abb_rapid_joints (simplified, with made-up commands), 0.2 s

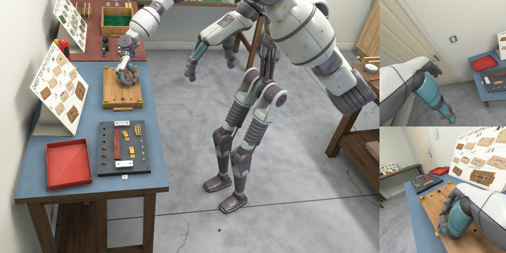R joints 50 72 -76 87 153 -38 -46, 547 -373 844, -23 67 -70, 94 35 3, 1, tips 24 41 133, 27 71 135, 8 53 89. L joints 90 65 -42 103 73 -98 29, 646 427 1415, 0 0 -100, -100 0 0, 119, tips 21 14 152, 30 -130 154, 6 -130 154. Torso joints 555. Base. Camera 1181 1108 1906, -45 -63 -64, -86 51 10
T_ROB_R: MoveAbsJ [50.3,71.8,-75.8,87.2,153.4,-37.7,-46.0], v10, fine, tool0;
T_ROB_R: g_MoveTo 1.0;
T_ROB_R: Set_thumb [24.3,40.7,133.1];
T_ROB_R: Set_index [27.3,70.8,135.1];
T_ROB_R: Set_middle [8.5,53.4,89.4];
T_ROB_L: MoveAbsJ [90.0,64.6,-41.6,103.3,73.2,-98.3,29.3], v10, fine, tool0;
T_ROB_L: g_MoveTo 119.0;
T_ROB_L: Set_thumb [21.4,13.5,151.9];
T_ROB_L: Set_index [29.9,-129.6,153.6];
T_ROB_L: Set_middle [5.8,-130.1,154.5];
Set_torso [555.2];
Set_base [0.0,0.0,0.0];

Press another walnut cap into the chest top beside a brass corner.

T_ROB_R: MoveAbsJ [47.7,72.1,-71.8,87.9,150.8,-38.1,-43.7], v80, fine, tool0;
T_ROB_R: g_MoveTo 0.5;
T_ROB_R: Set_thumb [25.0,45.9,131.7];
T_ROB_R: Set_index [28.0,65.9,133.5];
T_ROB_R: Set_middle [8.5,53.4,85.4];
T_ROB_L: MoveAbsJ [90.1,64.6,-41.6,103.3,73.2,-98.3,29.3], v10, fine, tool0;
Set_base [0.1,0.1,0.0];
